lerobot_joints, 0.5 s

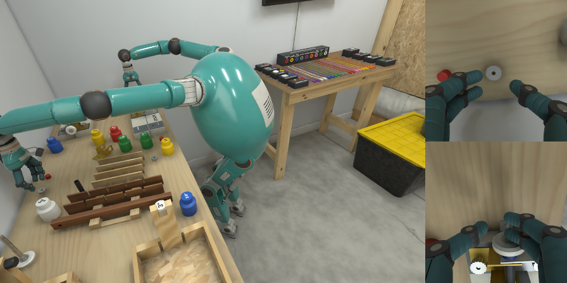R joints 121 36 -85 62 -78 87 7, 612 -45 923, 2 -1 -100, -71 -70 -1, 20, tips 0 -19 146, 12 18 147, -12 18 146. L joints 106 95 -99 44 -65 85 96, 454 701 919, 0 1 -100, -59 81 1, 34, tips 0 26 145, 12 -25 146, -12 -25 147. Torso joints 401. Base. Camera -387 948 1443, 36 -73 -57, -92 -40 -7
{"right_j1.pos": 121.4, "right_j2.pos": 36.1, "right_j3.pos": -85.2, "right_j4.pos": 62.2, "right_j5.pos": -78.2, "right_j6.pos": 87.4, "right_j7.pos": 7.2, "right_grip.pos": 15, "right_thumb_x.pos": 0.0, "right_thumb_y.pos": -18.8, "right_thumb_z.pos": 145.6, "right_index_x.pos": 11.5, "right_index_y.pos": 17.8, "right_index_z.pos": 146.5, "right_middle_x.pos": -11.5, "right_middle_y.pos": 17.7, "right_middle_z.pos": 146.2, "left_j1.pos": 105.6, "left_j2.pos": 95.4, "left_j3.pos": -99.0, "left_j4.pos": 43.9, "left_j5.pos": -65.5, "left_j6.pos": 85.0, "left_j7.pos": 95.8, "left_grip.pos": 27, "left_thumb_x.pos": 0.0, "left_thumb_y.pos": 25.9, "left_thumb_z.pos": 145.3, "left_index_x.pos": 11.5, "left_index_y.pos": -25.0, "left_index_z.pos": 146.3, "left_middle_x.pos": -11.5, "left_middle_y.pos": -25.0, "left_middle_z.pos": 146.6, "t1.pos": 400.9, "forward.pos": 0.0, "left.pos": 0.0, "turn_left.pos": 0.0}

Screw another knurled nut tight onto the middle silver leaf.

{"right_j1.pos": 121.4, "right_j2.pos": 36.1, "right_j3.pos": -85.2, "right_j4.pos": 62.2, "right_j5.pos": -78.2, "right_j6.pos": 87.4, "right_j7.pos": 7.3, "right_grip.pos": 16, "right_thumb_x.pos": 0.0, "right_thumb_y.pos": -19.1, "right_thumb_z.pos": 145.8, "right_index_x.pos": 11.5, "right_index_y.pos": 18.4, "right_index_z.pos": 147.0, "right_middle_x.pos": -11.5, "right_middle_y.pos": 17.4, "right_middle_z.pos": 145.8, "left_j1.pos": 102.1, "left_j2.pos": 95.3, "left_j3.pos": -99.1, "left_j4.pos": 46.2, "left_j5.pos": -63.5, "left_j6.pos": 81.2, "left_j7.pos": 96.6, "left_grip.pos": 27, "left_thumb_x.pos": 0.0, "left_thumb_y.pos": 26.3, "left_thumb_z.pos": 145.2, "left_index_x.pos": 11.5, "left_index_y.pos": -24.3, "left_index_z.pos": 146.5, "left_middle_x.pos": -11.5, "left_middle_y.pos": -25.2, "left_middle_z.pos": 146.4, "t1.pos": 400.9, "forward.pos": -0.1, "left.pos": 0.0, "turn_left.pos": 0.0}
